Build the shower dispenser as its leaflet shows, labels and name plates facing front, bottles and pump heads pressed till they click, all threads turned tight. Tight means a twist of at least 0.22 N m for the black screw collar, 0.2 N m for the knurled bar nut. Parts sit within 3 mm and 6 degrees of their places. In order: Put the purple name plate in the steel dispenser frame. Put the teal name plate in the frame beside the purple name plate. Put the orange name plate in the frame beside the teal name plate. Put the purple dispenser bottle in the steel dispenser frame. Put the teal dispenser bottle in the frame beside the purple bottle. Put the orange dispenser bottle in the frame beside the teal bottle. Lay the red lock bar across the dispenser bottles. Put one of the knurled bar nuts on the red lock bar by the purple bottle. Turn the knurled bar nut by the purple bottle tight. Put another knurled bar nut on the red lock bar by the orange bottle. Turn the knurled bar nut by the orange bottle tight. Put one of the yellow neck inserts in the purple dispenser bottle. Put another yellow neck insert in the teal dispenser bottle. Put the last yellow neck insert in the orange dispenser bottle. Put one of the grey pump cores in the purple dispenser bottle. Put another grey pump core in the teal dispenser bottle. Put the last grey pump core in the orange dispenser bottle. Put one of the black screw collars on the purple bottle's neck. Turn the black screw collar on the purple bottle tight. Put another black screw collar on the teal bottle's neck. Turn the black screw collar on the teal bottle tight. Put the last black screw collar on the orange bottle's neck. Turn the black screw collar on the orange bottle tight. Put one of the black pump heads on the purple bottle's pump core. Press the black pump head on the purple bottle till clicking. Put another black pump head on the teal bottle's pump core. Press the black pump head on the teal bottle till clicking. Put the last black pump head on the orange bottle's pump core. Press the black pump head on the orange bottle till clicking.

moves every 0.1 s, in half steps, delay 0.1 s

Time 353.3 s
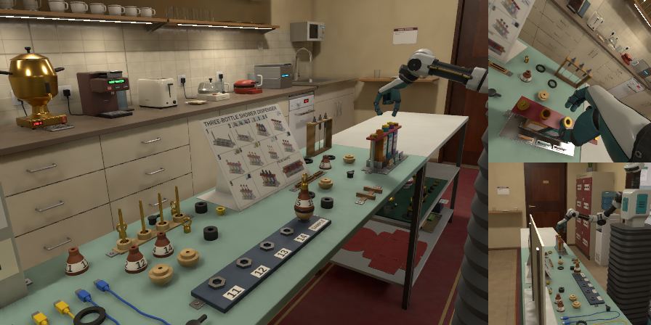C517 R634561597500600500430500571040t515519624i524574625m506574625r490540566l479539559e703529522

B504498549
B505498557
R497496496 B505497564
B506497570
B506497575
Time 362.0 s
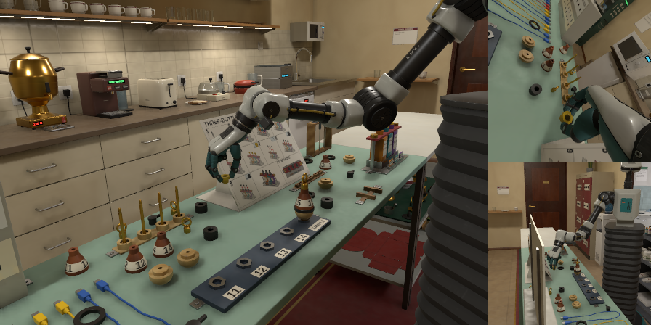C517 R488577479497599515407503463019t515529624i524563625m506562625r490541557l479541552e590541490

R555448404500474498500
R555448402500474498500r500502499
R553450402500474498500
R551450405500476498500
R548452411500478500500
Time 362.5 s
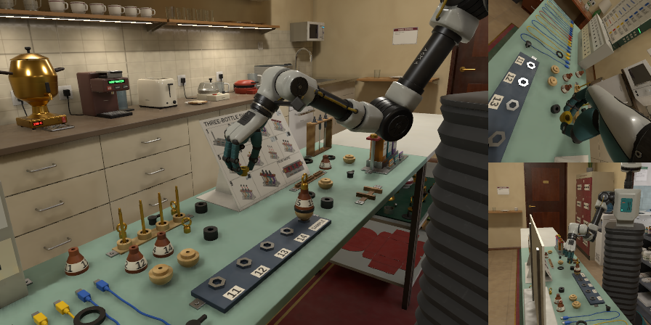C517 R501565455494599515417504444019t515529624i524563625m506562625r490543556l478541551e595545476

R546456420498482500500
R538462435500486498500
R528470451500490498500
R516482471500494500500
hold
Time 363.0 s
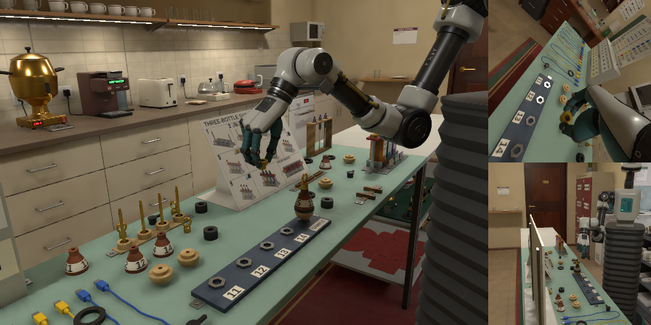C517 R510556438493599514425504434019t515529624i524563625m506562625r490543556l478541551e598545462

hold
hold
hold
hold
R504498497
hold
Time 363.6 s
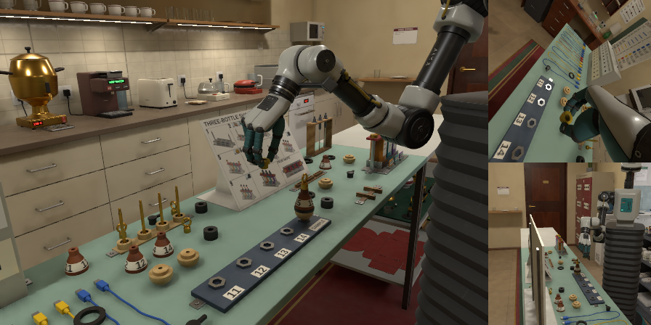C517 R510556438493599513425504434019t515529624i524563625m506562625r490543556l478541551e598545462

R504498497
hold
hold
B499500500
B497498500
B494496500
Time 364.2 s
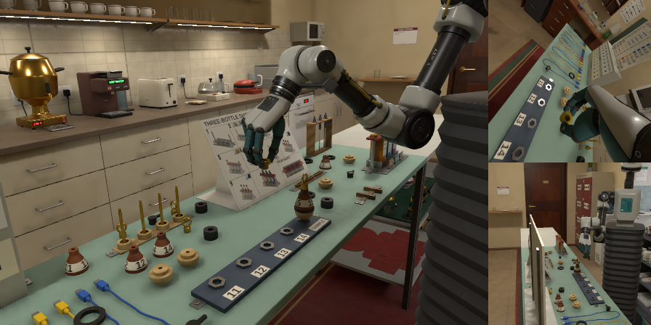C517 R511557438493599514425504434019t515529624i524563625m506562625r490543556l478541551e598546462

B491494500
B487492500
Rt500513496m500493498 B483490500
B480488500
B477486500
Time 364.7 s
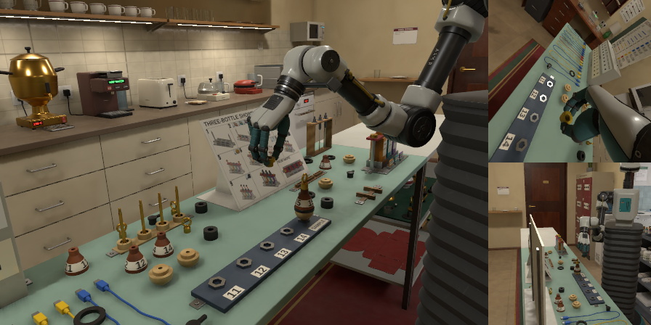C517 R516556446493599513425504434019t515529624i524563625m506563626r490543556l478541551e603546470

B474485500
B471483499
B468481499
B466479500
B464478500
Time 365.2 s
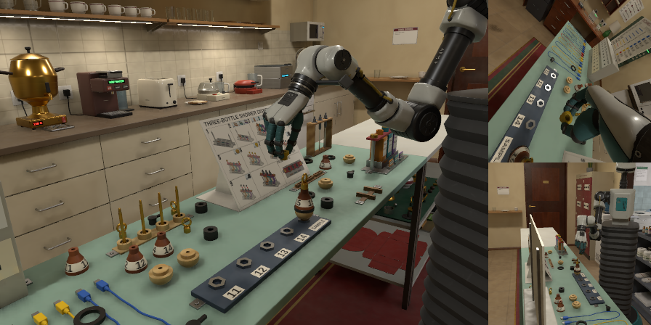C517 R525556458493599513425504434019t514529624i524563625m506563626r490543556l478541551e614546484

B460476499
B458475499
B457474500
B455473500
B453472499
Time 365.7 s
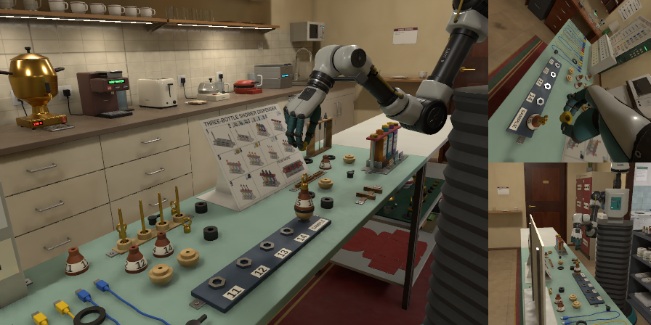C517 R540556478493599513425504434019t514529624i524563625m506563626r490543556l478541551e629546504

B452471499
B451470499
B450470500
B449470500
B448469500
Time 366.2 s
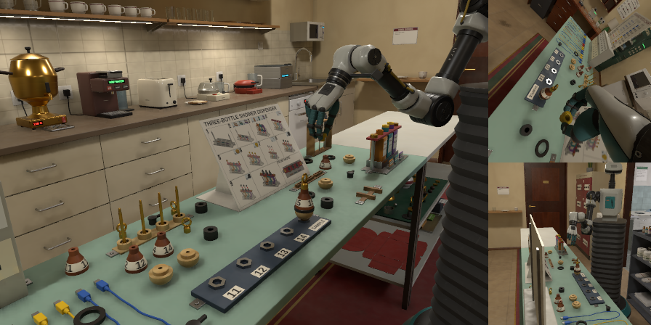C517 R560557505493599513425504434019t514529624i524563625m506563626r490543556l478541551e648546528

B449469499
B448468499
B449469499
B449469499
B449470499
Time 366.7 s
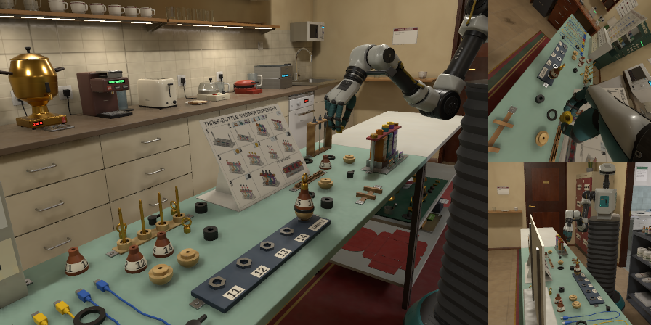C517 R577556528493599513425503434019t514529624i524563625m506563626r490543556l478541551e666546553

B449470500
B452471500
B453472500
B454472499
B456473499
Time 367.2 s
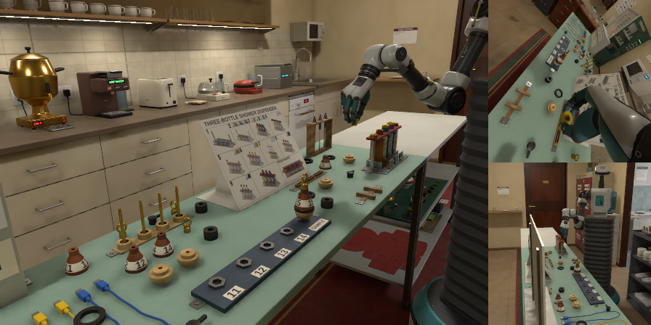C517 R595556551493599513425504434019t514529624i524563625m506563626r490543556l478541551e685546576

B458474499
B459476500
B462478500
B464479500
B467480499
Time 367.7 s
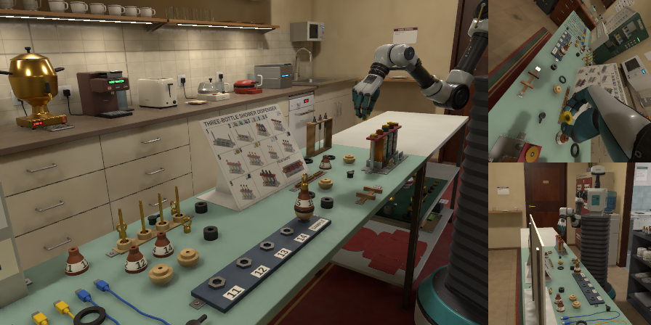C517 R611556571493599513425503434019t514529624i524563625m506563626r490543556l478541551e699546595

B470481499
B472483500
B476485500
B478487500
B482489500
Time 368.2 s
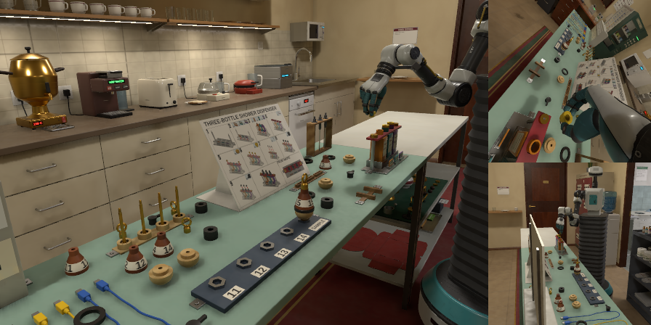C517 R622556586493599513425503434019t514529624i524563625m506563626r490543556l478541551e709546609

B485491500
B489493500
B492495500
B495497500
Rt502513497i499493498m500492497
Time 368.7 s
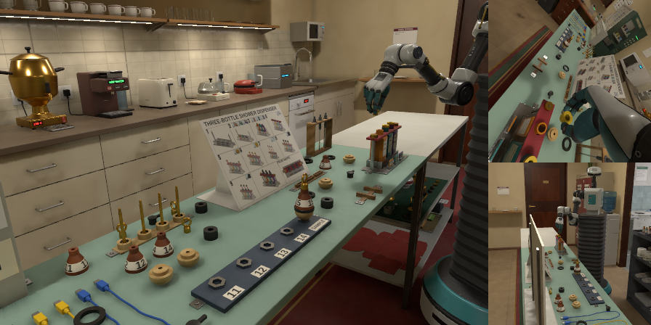C517 R625556591493599513425503434019t514529624i524563625m506563626r490543556l478541551e713546614

hold
hold
R514508502
R530520507
R536534508
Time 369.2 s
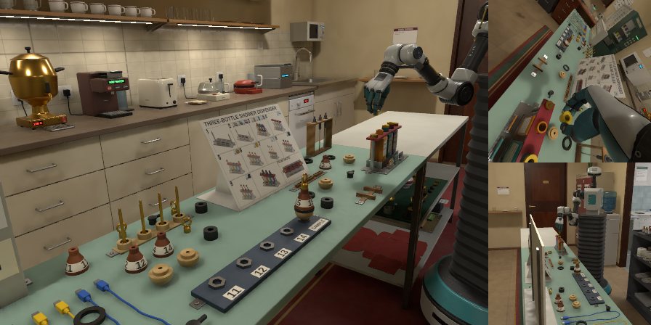C517 R627558592493599514425504434019t515529624i524563625m506562626r490543556l478541551e716547615

R530542507
R517542503
R506534499
R502516498
R502506498
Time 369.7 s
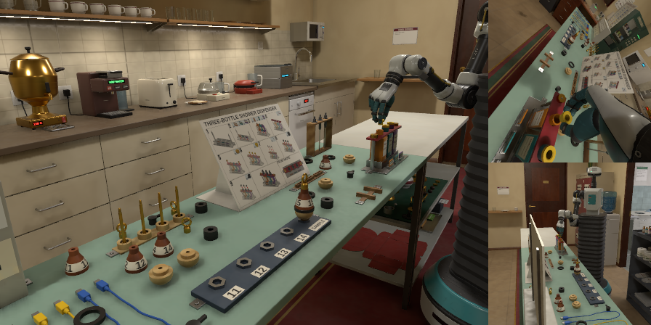C517 R631567593493599514425504434019t515529624i524563625m506562626r490543556l478541551e722550617

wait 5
R502496500
hold
R502496500
hold
hold
hold
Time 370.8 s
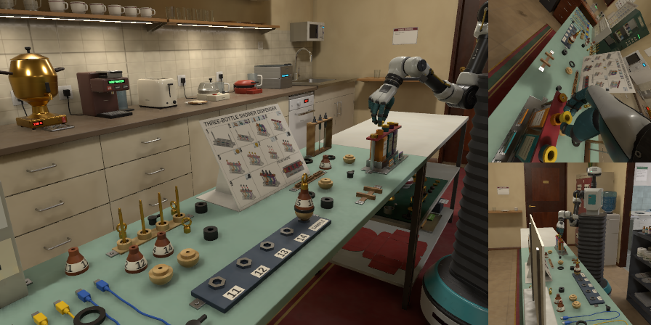C517 R631568593493599514425504434019t515529624i524563625m506562626r490543556l478541551e722550617

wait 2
R502504500
R502510500
R502514500
R502512498t500513496i499494498
R502512498
R502514498
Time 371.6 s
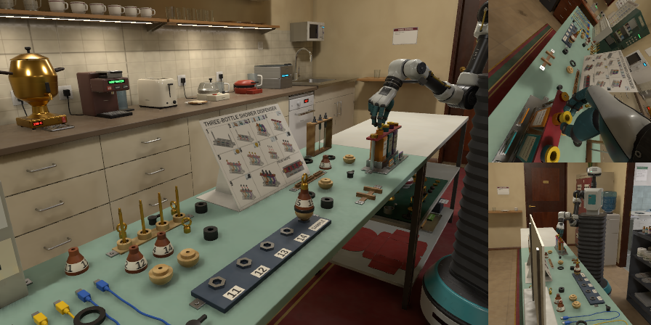C517 R631571593493599514425504434019t515529624i524563625m506562626r490543556l478541551e724550618

R502514498
R502514498
R502508500
R502502500
hold
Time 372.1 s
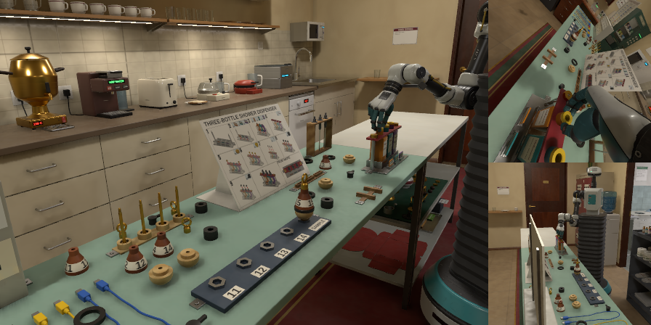C517 R631574593493599513425503434019t515528624i524563625m506562626r490543556l478541551e725551618

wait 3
R502500500
hold
hold
Rt501510498i500496499m500495498
Rt500503499i500499499m500498499
Rt500499500i500501500m500501500
Rt500497500i500503500m500503500
Rt500495500i500505500m500505500
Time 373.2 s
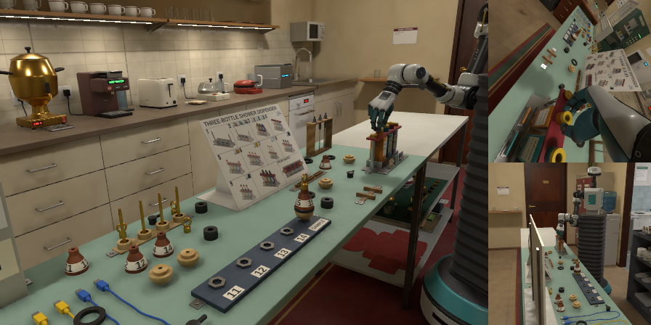C517 R631574593493599513425503434022t515527624i524564625m506563626r490543556l478541551e725551618

Rt500490500i500511500m500513499r500498504l500500503
Rt500494500i500508501m500510500l500499503
Rm500505500r500498507l501498506
R502494498r500500504
R502476498r500500504l500500503
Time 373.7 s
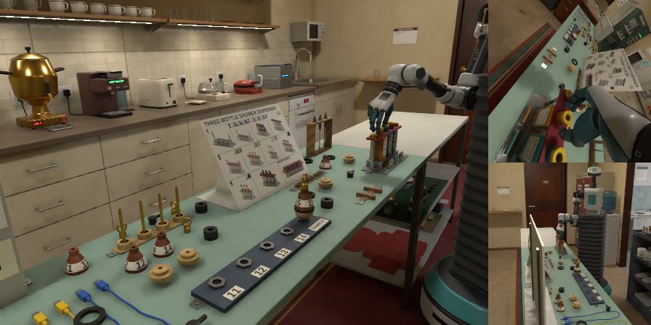C517 R631575593493599514425504434040t514519624i524574626m506575625r490541562l478540556e725551618

R498458502500502500500l500500502
R485444519498506500500r500500502
R470446541496510499500
R454458566494514499500r500499501l501500501
R443474584494518499500r500499501
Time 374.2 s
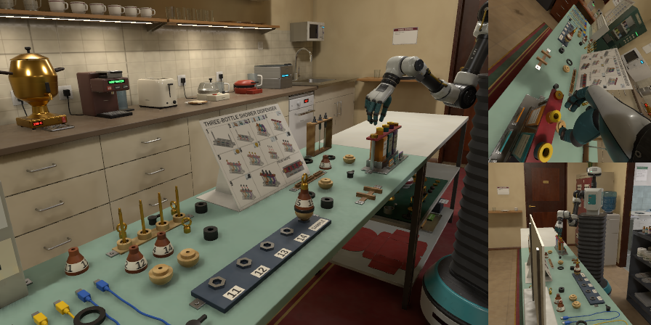C517 R627565599494599512422503438040t515519624i524574626m506574625r490541565l478539559e717548626

R438484591494520499500
R438484591494520499500
R438484589494522501500
R439484589494522501500
R439484589494522503500
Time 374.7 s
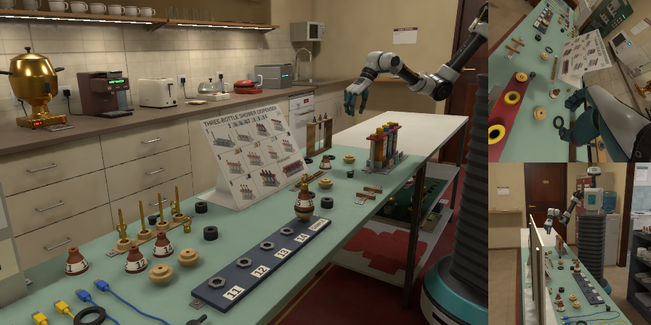C517 R611561621497600507412501453040t515519624i524574626m506574625r490540566l479539559e706539646

R438484591492522503500
R438484591492522503500
R438484591494520501500
R439484589494520501500
R444488582496518503500
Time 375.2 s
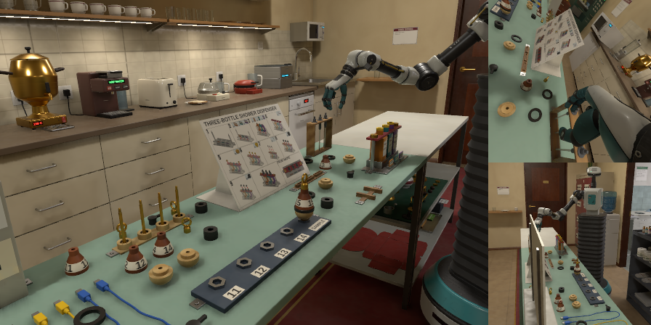C517 R595559644497600502405498469040t515519624i524574626m506574625r490540566l479539559e696528655

R456504566496514503500
R469520548498510502500
R486530525498508502500
R497530509
R502520500
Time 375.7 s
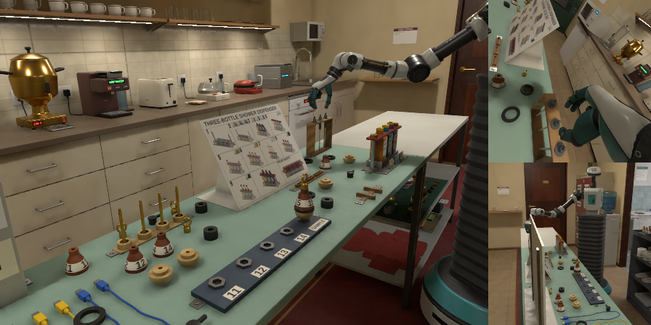C517 R586563657496600499402496480040t515519624i524574626m506574625r490540566l479539559e690523655

R504506497
hold
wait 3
R504494497
hold
hold
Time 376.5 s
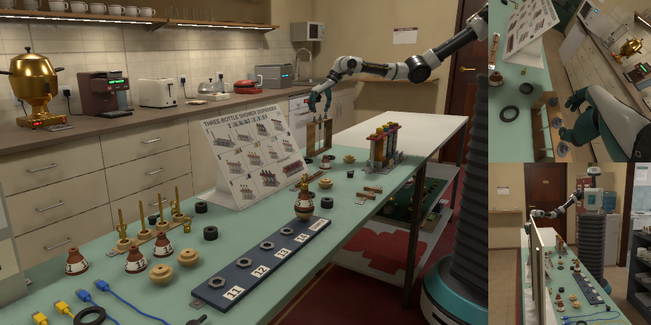C517 R586564657496600499402496480040t515519624i524574626m506574625r490540566l479539559e691523654

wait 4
R506514499t500505500i500494500m500495500
R508532501
R508540501m500495500
R504530499m500499500
R502516498t501506499i499496499m500497499r500500499l500500499
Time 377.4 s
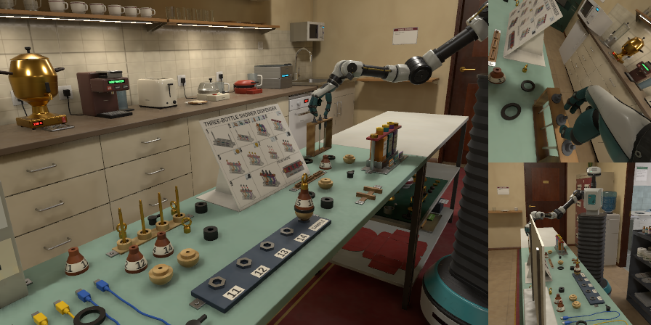C517 R586571657496600499402496480030t515524624i524568626m506569625r490540566l479539559e691525653

Rt501501500i499499500m500499500r500500501l500499500
Rt501505499i499497499m500496499r500500499l500500499
Rt500498500i500502500m500501500r500500501l500500501
hold
R504496499t499502501i501497501m500496501
Rt500502501i500496501m500496501
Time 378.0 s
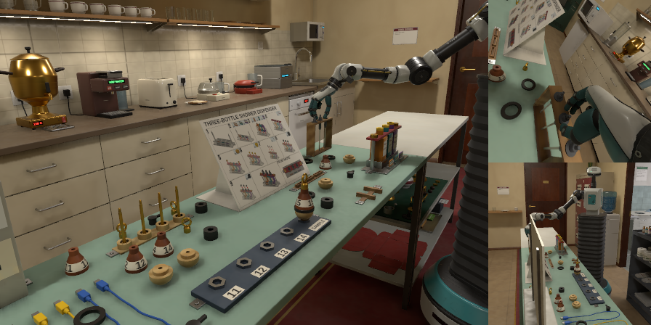C517 R586572657496600499402496480026t515526624i524567625m506567625r490540566l479539560e691525653

Rt500504501i500495500m500495500
Rt500505500i500493500m500494500
Rt500505500i500493500
Rt500505500i500494500m500495500
Rt500505500i500493500m500494500
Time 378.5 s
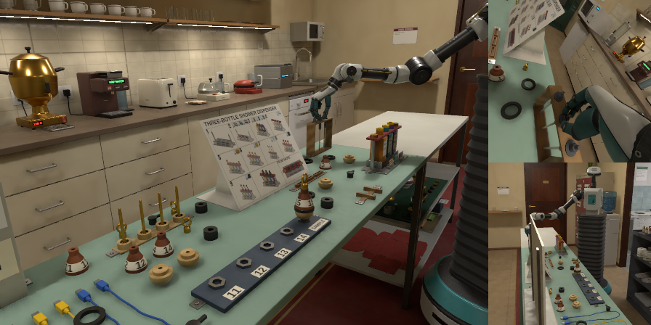C517 R586572657496600499402496480010t515533625i524557626m506558626r490540566l479539560e691525653

Rt500501500m500494500
Ri500498499m500497500
Rt500507498i499496498m500498498r500500499l500500499
Rt501514496i498494497m500497497r500500497l500500497
Rt501517495i498493498m500495497l501500497
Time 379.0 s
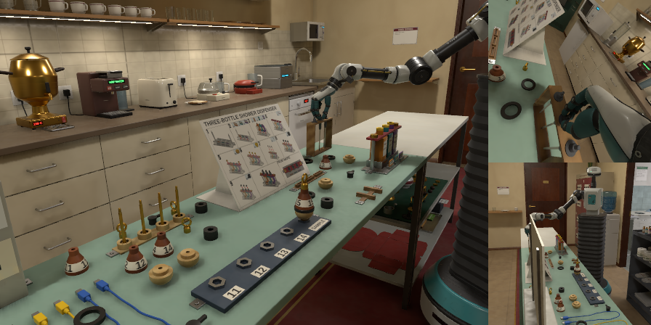C517 R586573657496600499402496480005t515534625i524554626m506555625r490540564l478539558e691525653

R504484497t502515495i498493497r500500497
R504464497i498492497r500500497l501501497
R504436499m499494497
R504414499t501513496r500500497l500500498
R504394499r500500497l500500498
